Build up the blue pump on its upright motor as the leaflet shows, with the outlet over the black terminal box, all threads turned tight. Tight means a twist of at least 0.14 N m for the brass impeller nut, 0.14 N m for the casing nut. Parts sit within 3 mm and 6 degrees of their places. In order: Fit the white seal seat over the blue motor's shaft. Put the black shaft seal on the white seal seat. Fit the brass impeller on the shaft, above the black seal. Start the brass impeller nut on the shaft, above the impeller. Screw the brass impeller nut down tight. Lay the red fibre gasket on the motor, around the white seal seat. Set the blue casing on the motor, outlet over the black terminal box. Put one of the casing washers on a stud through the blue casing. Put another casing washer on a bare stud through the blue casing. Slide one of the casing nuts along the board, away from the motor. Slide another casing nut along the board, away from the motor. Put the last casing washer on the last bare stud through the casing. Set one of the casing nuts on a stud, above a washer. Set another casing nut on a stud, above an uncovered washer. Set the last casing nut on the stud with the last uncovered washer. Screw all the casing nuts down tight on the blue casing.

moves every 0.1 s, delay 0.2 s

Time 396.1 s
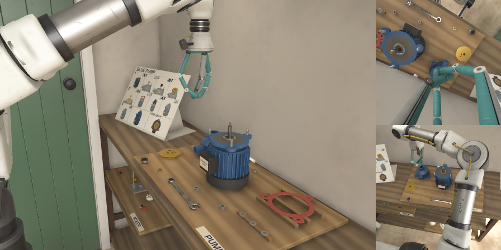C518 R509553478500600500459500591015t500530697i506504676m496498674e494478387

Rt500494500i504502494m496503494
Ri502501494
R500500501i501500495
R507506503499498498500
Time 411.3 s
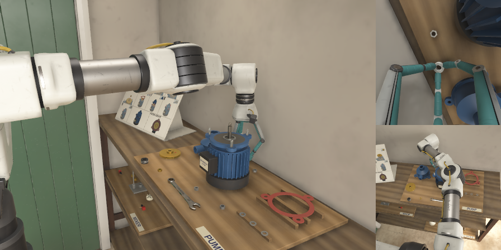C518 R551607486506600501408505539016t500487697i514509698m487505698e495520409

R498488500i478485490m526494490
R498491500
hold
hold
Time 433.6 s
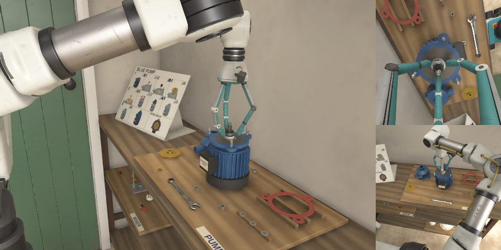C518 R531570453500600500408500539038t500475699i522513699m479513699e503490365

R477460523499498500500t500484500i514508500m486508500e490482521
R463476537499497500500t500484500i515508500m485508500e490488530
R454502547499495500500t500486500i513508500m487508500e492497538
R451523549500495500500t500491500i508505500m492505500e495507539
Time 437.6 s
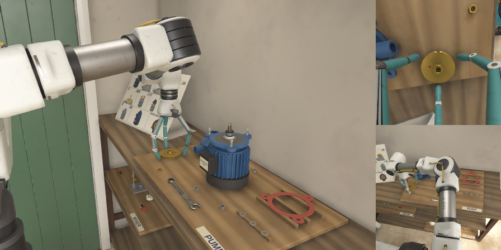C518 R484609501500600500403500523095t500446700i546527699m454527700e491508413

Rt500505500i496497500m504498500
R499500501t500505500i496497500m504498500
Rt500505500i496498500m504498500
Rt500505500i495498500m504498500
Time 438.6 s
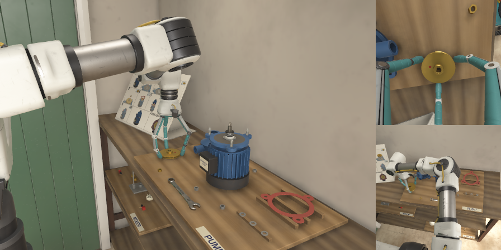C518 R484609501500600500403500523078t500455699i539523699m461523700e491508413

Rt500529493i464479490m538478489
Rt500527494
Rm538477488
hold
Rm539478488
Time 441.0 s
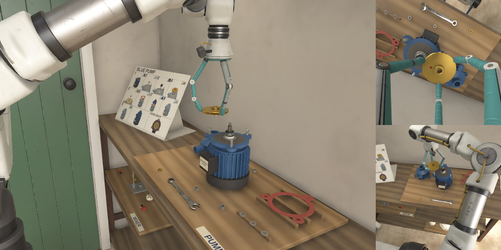C518 R523556461500600500466500594073t500460698i537523699m462523699e496476375

R511513489499506499500
R502513497
hold
hold
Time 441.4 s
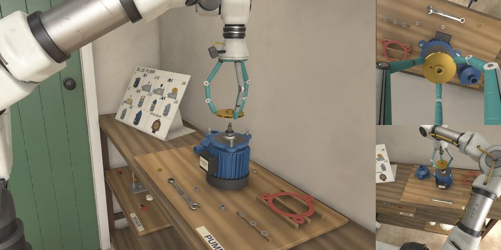C518 R531557453500600500479500598073t500460698i537523699m462523699e497476368

Ri463481489m538481489
hold
hold
hold
hold
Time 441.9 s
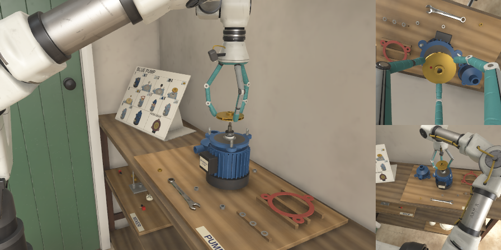C518 R531558454500600500479501598073t500460698i537523699m463524699e497477368

R498498501
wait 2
R498502498t500538490i446472480m555471479
R498506496501501500500t500544486i440468473m562467473
R498511496t500545486i439467473m563467472
R499512498t500544486i438467472
R499514500m562466472
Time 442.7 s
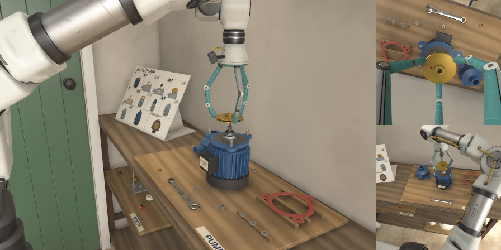C518 R531560453500600500479500598072t500461698i537523699m463524699e498478367

R498514501i439468473m561466473
R497514502i438467473m562467473
R498513502
R498513502e503506504
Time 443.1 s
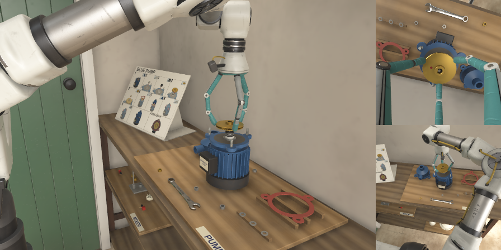C518 R531565452500600500480500598072t500461698i537524699m462524699e499480366

R498513502
R498510501
hold
R498506501
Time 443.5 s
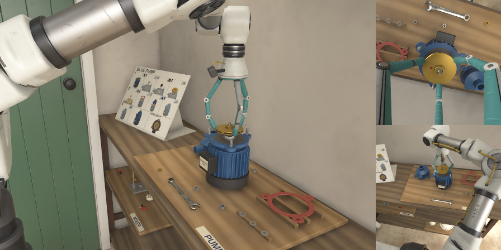C518 R531569452501600501480499598072t500462698i537524699m463524699e500481367

R498506501499500501500
Rt500543487i439468473m562468473
hold
hold
R497504501
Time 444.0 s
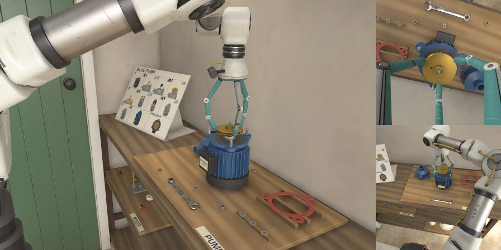C518 R531569452500600501480499598072t500462698i537524699m463524699e500482367

R497502501
R497500501i438468472m562468473
Rt500533492i451475483m549475484
R497500501t500511498i482491497m518491497
Rt500499500i501500500m500500501
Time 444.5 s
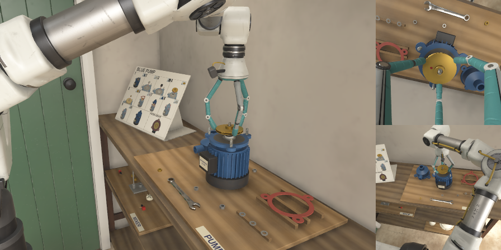C518 R531569452500600501480499598072t500462698i537524699m463524699e500481367

Rt500499500i501500500m499501500
R498500501t500499500i501501500m499501500
Rt500499500i501501500m499501500
Rt500494500i505503500m497502500
Rt500489501i507503500m493503500
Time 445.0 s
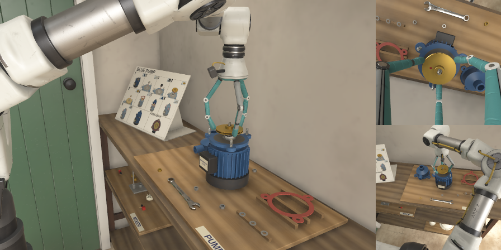C518 R531569453500600500480500598078t500458698i539525699m460526700e500481367

Ri505501500m495501500
Rt500496501m499499500
hold
Rm501499500
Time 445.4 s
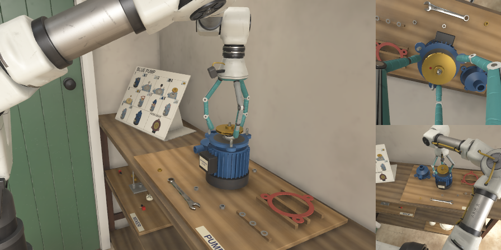C518 R531569453500600500480500598093t500448699i545527699m454528700e500482367

Ri500499500
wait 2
R498495501
R498491502
R498489503
R499489503
hold
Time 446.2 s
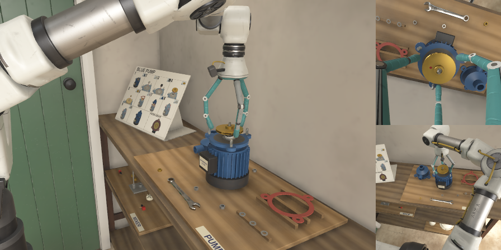C518 R531568453500600500480500598092t500448699i545526699m455527700e500481367

R499496501
hold
Rt500503500i497499500m502498500
Rt500509500i493496500m507496500
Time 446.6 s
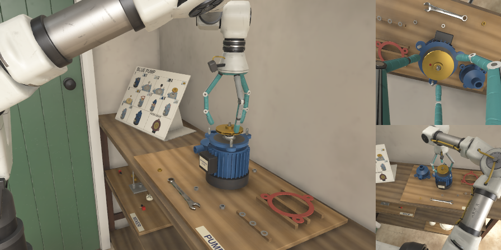C518 R531565453500600500480500598092t500448699i545526699m455527700e499480368

Rt500512500i489494500m510494500
Rt500512500i490494500m510494500
Rt500505500m506496499
Rt500518496i478487495m523487494
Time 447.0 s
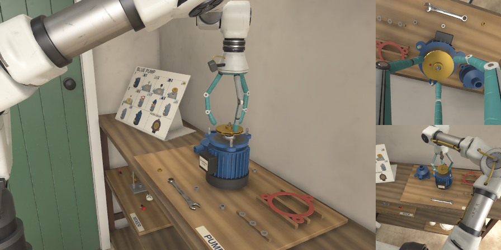C518 R531565453500600500480500598071t500459699i536521699m463521700e499480368

Rt500501500i499499500m502499500
hold
hold
Ri503502501
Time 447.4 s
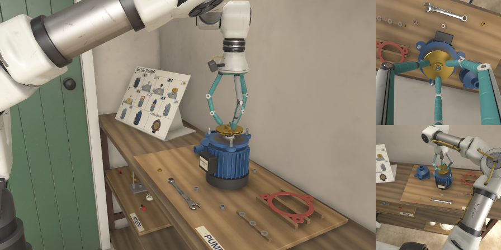C518 R531565453500600500480500598048t500468698i526515698m475515698e499480368

hold
R498501501
R498504501
R498506500
R499507500
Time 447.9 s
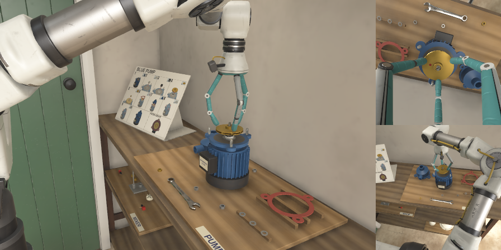C518 R531565454500600500480500598060t500464699i532518700m469518699e499480368

R499508500
R499510500e501503501
R499513501500500500500t500500501
R499515500m499500501
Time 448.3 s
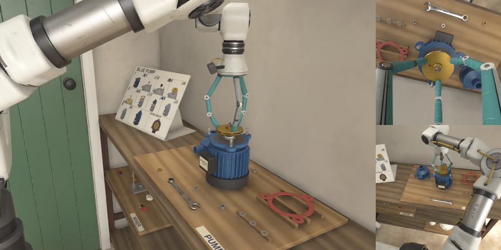C518 R531566454500600500480500598060t500464699i532518699m469518699e500481368

R499518500i499500501
R500520500t500503500i495498500m504498500
R500521500t500508499i489494499m510494499
Rt500513498i483491497m516491497
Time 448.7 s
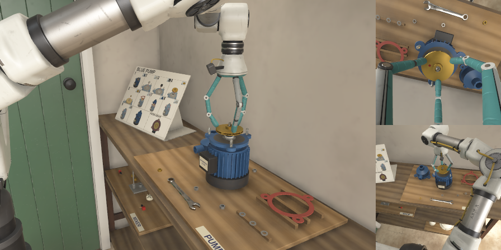C518 R531566454501600501480499598060t500463699i532518699m469518699e499481368

Rt500517497i480489496m519489496
R499519501t500513499i489494499m509495499
Rt500504501i502500502m498501502
Rt500505501i503501503m498501503
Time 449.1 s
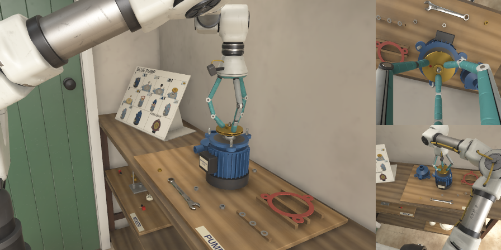C518 R531567453501600500480500598029t500472696i515509694m485509694e499481368

Rt500503502i505502504m496502504
Rt500502502i506503504m495503504
R498516502t500501502i508504504m493504504
R498511502t500500502i509505504
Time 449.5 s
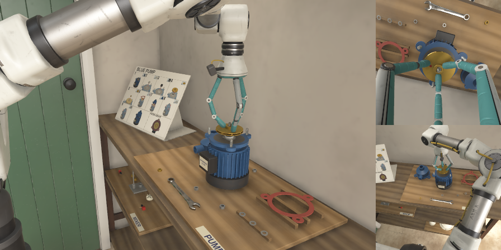C518 R531567453501600500480500598029t500472697i515509695m485509695e499481369

R498506502m492505504
R498500501t500501501i507504503m494504503
R498495501t500493501i513508503m487508503
R498490501
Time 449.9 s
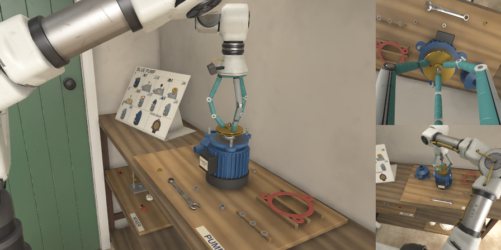C518 R531567453501600500480501598032t500472699i517510697m483509697e499481369

R497487501t500498500i504502501m494503501
R497488500t500499500i503502500m496502500
Rt500497500i504502500m496502500
hold
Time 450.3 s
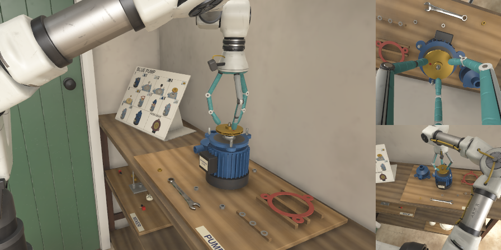C518 R531564454500600500480500598052t500467699i527516699m472516699e499480368

hold
hold
R497487501e497494503
R494478502499500500500
R479485506
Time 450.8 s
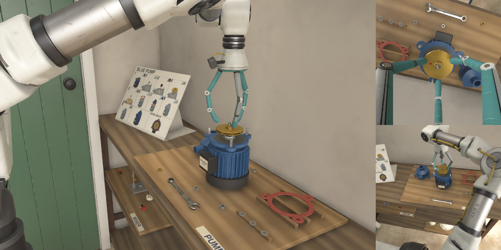C518 R531563454500600500480500598060t500464699i532518699m469518699e499480367

R463503510
R457517512e498497503
R462520511
R475514506
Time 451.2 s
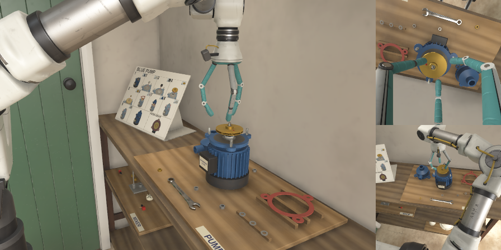C518 R525559455500600500480500598060t500464699i532518699m469518699e497476368

R488507503
hold
hold
hold
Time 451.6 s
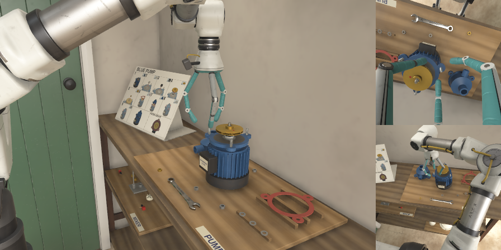C518 R515565458500600499480501598060t500464699i532518699m469518699e496475369

hold
Rt500491502i508504502m492504502
Rt500472504i524514504m476514504
Rt500458502i540523502m460523502
Rt500459498i540523497m460523497
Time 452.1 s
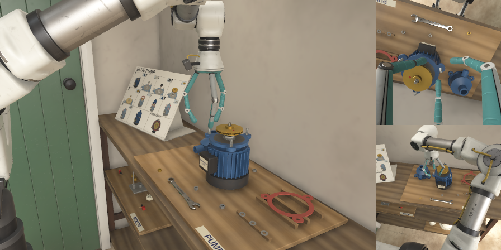C518 R515565458500600500480500598066t500461700i534519700m466519700e496476369

Rt500471496i526515496m474515496
hold
Rm497502499
hold
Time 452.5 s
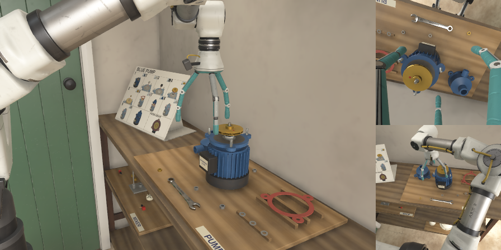C518 R515565458500600500480500598172t500409701i581546700m419546700e496476369

Rt500503500i497499500m503499500
R496501501500499500500t500508500i492496500m507496500
R493502502501497500500t500512500i490494500m510494500
R490504503501496500500t500512500i490494500m510494500
R489505503500495500500t500511500i490494500m510494500
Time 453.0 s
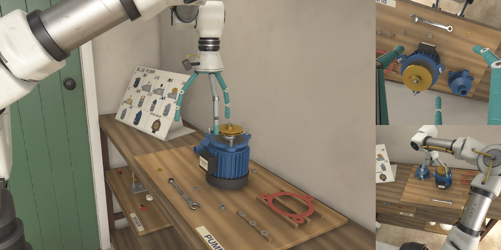C518 R514565458500600500479500598166t500411700i577545700m422545700e496476369

R487506503500493499500t500511500i490494500m510494500
R486506504500492499500t500511500i490494500m510494500
R484507504500490500500t500511500i490494500m510494500
R484508505500489500500t500511500i490494500m510494500
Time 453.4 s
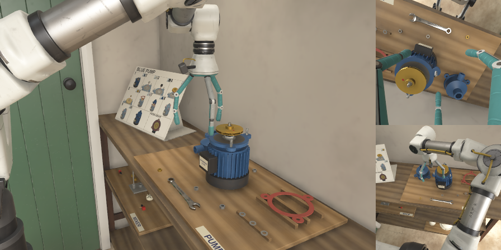C518 R511567459500600500472500596134t500427700i564537700m436537700e497476370

R483510505500487500500t500511500i490494500m510494500e502505505
R482510505500485500500t500511500i490494500m510494500e501503504
R480511505500482500500t500512500i490494500m510494500
R479511505500481500500t500512500i490494500m510494500
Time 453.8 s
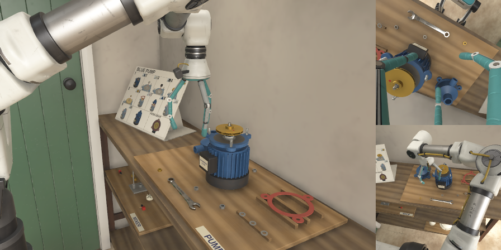C518 R505571461500600500458500591103t500442700i550529700m450529700e497478371

R479512506500480500500t500512493i490494495m510494495
R480512506500480500500t500512481i490494484m511494484
R480512506500480500500t500512471i490494474m510494474
R480512505500479500500t500511477i490495475m509495475e502507507
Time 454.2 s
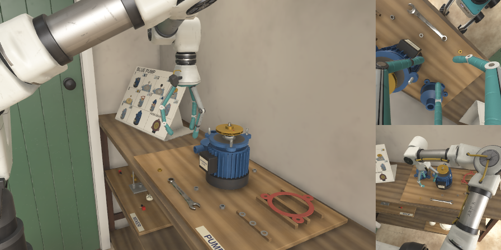C518 R498575462500600500438500578069t500460694i536520696m464520696e498479373

R481512505500479500500t500511489i491495486m508495486
R481513505500480500500t500510498i492495495m509495495
R481514506500480500500t500505500m505497499
R481515505500480500500t500505499i495497499m505497499
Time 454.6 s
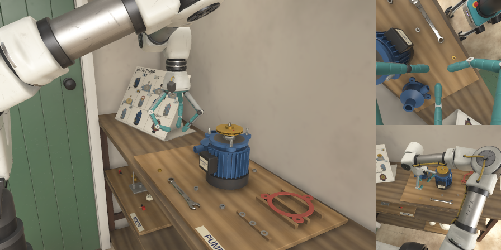C518 R491580464500600500419500559038t500476668i522513668m477513668e499482376

R480515505500479500500t500503498i496498498m504498498
R480516505500480500500t500510495i489494494m511494494
R481517506500481500500t500501500i498499500m502499500e501510512
R482519505500482500500t500497503i502502503m498501503
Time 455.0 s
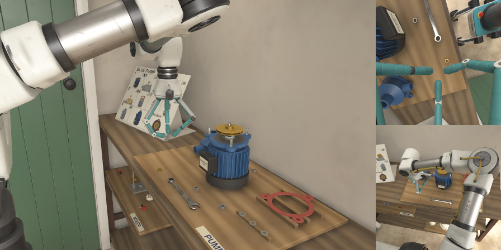C518 R485586466500600500407500536023t500483666i515509666m485509666e500486379

R485519505500484500500i505503503
R488519503500487500500t500499501
R491519502500490500500
R494519501500493500500
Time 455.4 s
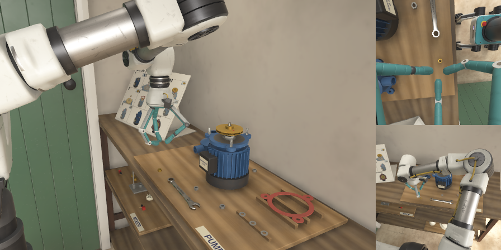C518 R479593468500600500401500515023t500482668i515509667m485508668e500490383

R496518501500496500500
R498517501
R499515501
R499513500e501506502
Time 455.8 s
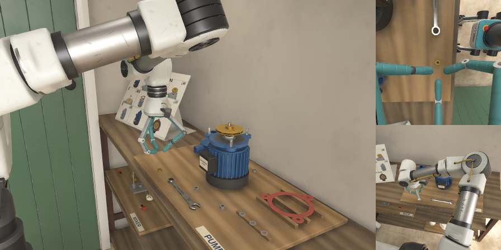C518 R477600468500600500400500507023t500482668i516509667m485508668e501494385

R499512500
R499510500
R499509500
R499507500
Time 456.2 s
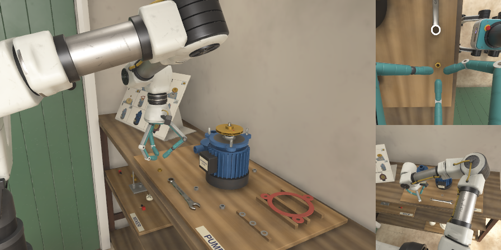C518 R477605468500600500400500507023t500482668i516509667m485508668e501497387

hold
hold
hold
R499503501
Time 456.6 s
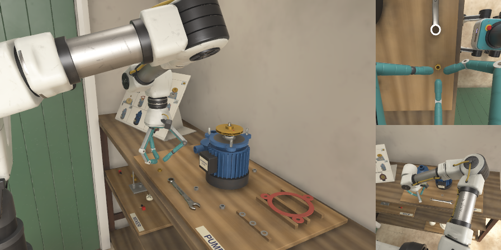C518 R477608468500600500400500507023t500482668i516509667m485508668e502499387

R499508501
R499513501
R499515500
R499515500
R499514500
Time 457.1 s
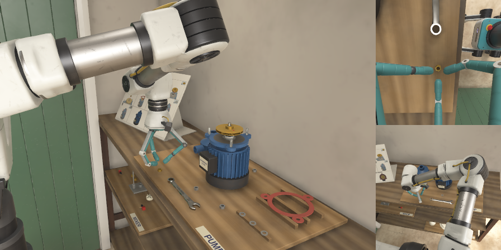C518 R477610468500600500400500507023t500482668i516509667m485508668e502501388

R499512501
R499509501
hold
R499502500
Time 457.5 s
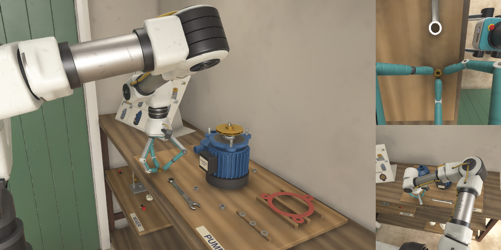C518 R477616468500600500400500507023t500482668i516509667m485508668e502504389

Rt500499501
hold
R499501500500500500500t500502501i498499500m503499500
Rt500504501i496498500m505497500
R498501500t500504501i496498500
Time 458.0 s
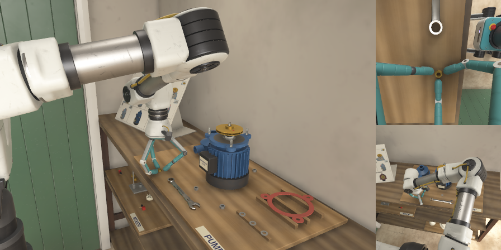C518 R478617468500600500400500507022t500483667i516509667m485509668e503505389

Rt500504501i496498500m504497500
Rt500504501i496497500m504497500
Rt500500501i500499500m501500500
Rt500501499i497498498m503498498
